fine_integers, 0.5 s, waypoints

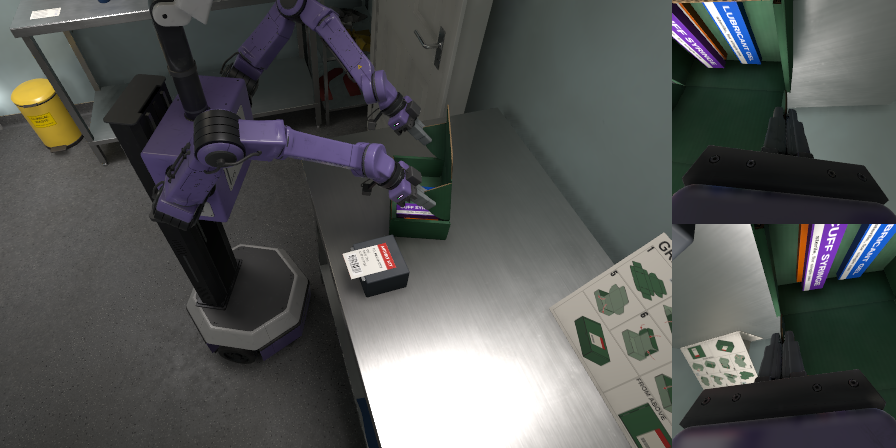R 662 -111 1047, 73 9 -67, -13 99 -1, 6. L 647 124 1047, 73 -9 -68, 15 99 3, 6. Base. Camera 567 -845 1891, -12 60 -80, 99 16 -2
66187,-11111,104702,-1557,23054,545,602,64741,12403,104707,1902,23058,-430,603,0,0,0

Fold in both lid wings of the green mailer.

64336,-9797,104664,945,23016,-267,0,64388,11486,104653,-709,23111,158,7,-1,0,0
